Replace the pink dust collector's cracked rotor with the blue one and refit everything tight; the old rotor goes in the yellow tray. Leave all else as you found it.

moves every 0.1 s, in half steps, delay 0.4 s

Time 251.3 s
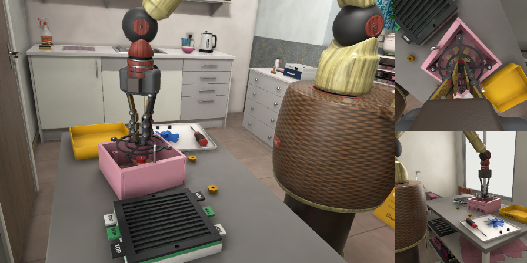C522 R467570427500600500402500519015e542431448

R539490447500504500500
R551494434500504500500
R559496425498504499500
R561494419498506499500
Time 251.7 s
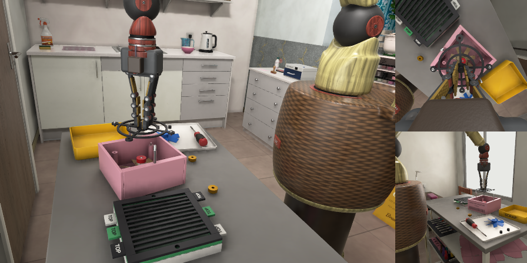C522 R469560424500600500402500522015e547424448

R561496419498506499500
R558498422498506499500
R552502433
R541508448499504497500
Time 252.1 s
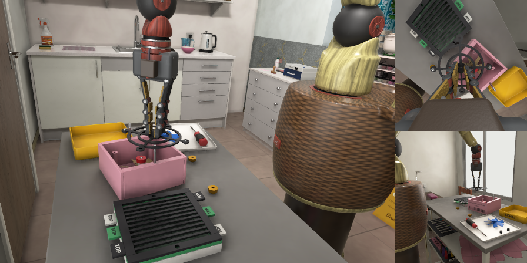C522 R480559409500600500403500525015e553421442

R530522465498504499500
R518540477498504499500
R510562491498504499500
R503578499500504500500
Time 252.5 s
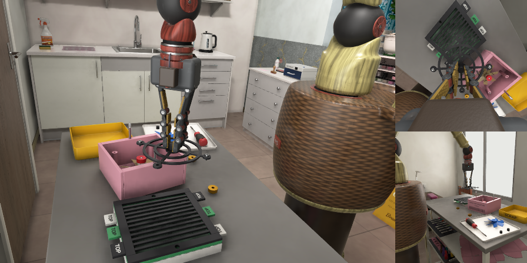C522 R492560393500600501404500529015e559420434

R503582503499504502500
R503574503499504502500
R503554503
R505536504499502502500
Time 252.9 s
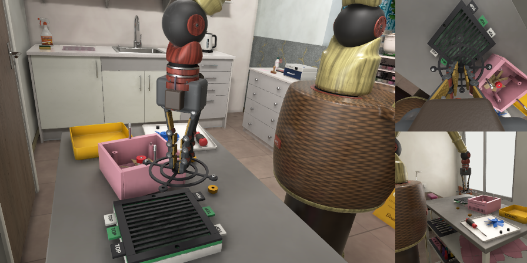C522 R495571388501600500405501532015e557425429

R503522503
R503514503500500500512
R502506501500500500500
hold
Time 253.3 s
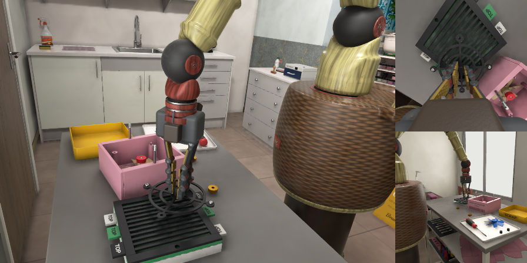C522 R495587388501600500406500534015e551435425

hold
hold
R501496503
hold
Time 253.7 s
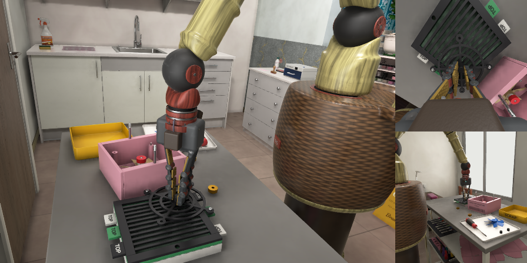C522 R496590388500600500406500535015e550437424

hold
hold
R504478502500504500500
R504458502500514500507
R501436503500546500500
